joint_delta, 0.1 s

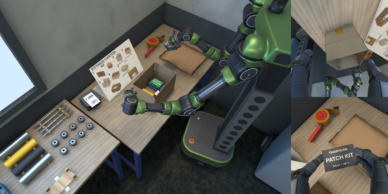R joints -9 3 122 -6 -78 147, 552 -223 217, 23 -41 -88, -87 -49 0, 75, tips 0 -46 145, 12 44 146, -12 47 147. L joints 33 32 79 67 -102 148, 586 356 251, -13 -62 -78, 84 -49 25, 126, tips 0 75 146, 12 -74 147, -12 -74 146. Torso joints 657. Base. Camera 246 1070 1368, 22 -54 -82, -92 -39 1

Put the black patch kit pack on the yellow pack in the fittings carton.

R399543493489466516485t500511500i500490499m500489500 Li500500500m500500500 B500500500
